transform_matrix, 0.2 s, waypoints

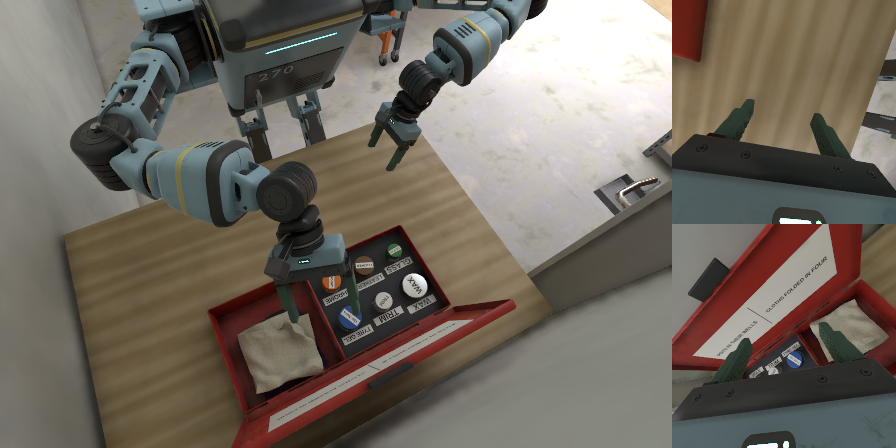R 710 -207 1087, 68 -4 -73, -36 -89 -29, 93. L 377 121 919, 8 -34 -94, -100 -3 -8, 80. Base. Camera 838 -279 1690, -38 24 -89, 44 90 5
right matrix: 0.640 -0.360 0.679 0.710 -0.458 -0.888 -0.039 -0.207 0.617 -0.286 -0.733 1.087; gripper: 0.093
left matrix: 0.003 -0.997 0.081 0.377 -0.941 -0.030 -0.336 0.121 0.337 -0.075 -0.938 0.919; gripper: 0.080
base: 0.000 0.000 0.000

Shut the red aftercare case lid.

right matrix: 0.625 -0.256 0.738 0.722 -0.342 -0.939 -0.036 -0.196 0.702 -0.230 -0.674 1.104; gripper: 0.097
left matrix: 0.000 -0.996 0.093 0.377 -0.944 -0.031 -0.328 0.121 0.330 -0.088 -0.940 0.920
